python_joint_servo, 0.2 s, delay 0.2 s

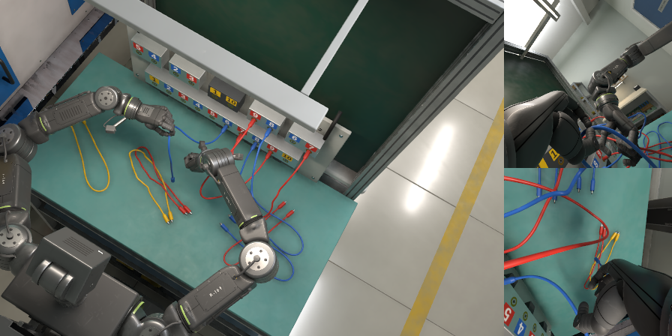R joints 106 30 -104 89 -67 53 23, 593 -13 218, 63 64 -44, -56 -1 -83, 14, tips 14 21 90, 14 58 92, 5 37 62, -9 34 56, -18 32 50. L joints 74 44 -61 89 141 -46 -57, 556 52 313, 10 -73 -68, -14 67 -73, 0, tips 15 -30 91, 16 -43 92, 6 -38 53, -9 -36 47, -18 -35 42. Torso joints 657. Base. Camera 16 -312 1710, 38 8 -92, 49 -86 13
right.servo_j([1.843, 0.528, -1.820, 1.553, -1.162, 0.932, 0.398])
right.gripper.move(0.014)
right.move_thumb(0.014, 0.021, 0.090)
right.move_index(0.014, 0.058, 0.092)
right.move_middle(0.005, 0.037, 0.062)
right.move_ring(-0.009, 0.034, 0.056)
right.move_little(-0.018, 0.032, 0.050)
left.servo_j([1.287, 0.771, -1.062, 1.561, 2.461, -0.803, -0.997])
left.gripper.move(0.000)
left.move_thumb(0.015, -0.030, 0.091)
left.move_index(0.016, -0.043, 0.092)
left.move_middle(0.006, -0.038, 0.053)
left.move_ring(-0.009, -0.036, 0.047)
left.move_little(-0.018, -0.035, 0.042)
torso.move(0.657)
base.move(0.000, 0.000, 0.000)

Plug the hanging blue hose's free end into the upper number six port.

right.servo_j([1.668, 0.771, -1.833, 1.918, -1.107, 0.525, 0.773])
right.move_index(0.014, 0.058, 0.091)
right.move_little(-0.017, 0.033, 0.050)
left.servo_j([1.289, 0.786, -1.062, 1.597, 2.455, -0.787, -0.975])
left.move_thumb(0.015, -0.038, 0.087)
left.move_index(0.017, -0.035, 0.087)
left.move_ring(-0.009, -0.036, 0.046)
left.move_little(-0.018, -0.034, 0.043)
